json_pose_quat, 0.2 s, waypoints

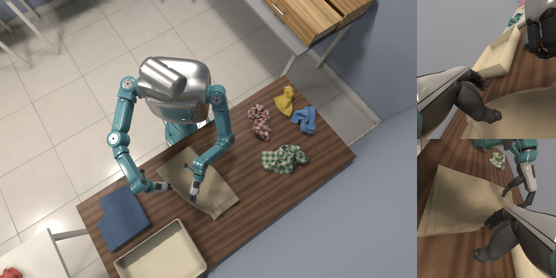R 590 -34 102, 2 -16 -99, -9 98 -16, 65, tips 15 7 124, 21 87 126, 4 87 125. L 605 167 111, 24 -2 -97, -97 5 -24, 64, tips 15 -7 125, 21 -87 125, 4 -86 125. Base. Camera 679 256 1487, -29 -3 -96, -11 99 0
{"right": {"position": [0.590, -0.034, 0.102], "rotation": [0.008, -0.046, 0.996, -0.082], "gripper": 0.065, "thumb": [0.015, 0.007, 0.124], "index": [0.021, 0.087, 0.126], "middle": [0.004, 0.087, 0.125]}, "left": {"position": [0.605, 0.167, 0.111], "rotation": [0.081, -0.683, 0.721, -0.087], "gripper": 0.064, "thumb": [0.015, -0.007, 0.125], "index": [0.021, -0.087, 0.125], "middle": [0.004, -0.086, 0.125]}, "base": [0.000, 0.000, 0.000]}

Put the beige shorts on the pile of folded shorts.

{"right": {"position": [0.590, -0.020, 0.103], "rotation": [0.001, 0.028, 0.998, -0.065]}, "left": {"position": [0.581, 0.176, 0.111], "rotation": [0.071, -0.724, 0.683, -0.066], "gripper": 0.065, "middle": [0.004, -0.087, 0.125]}}
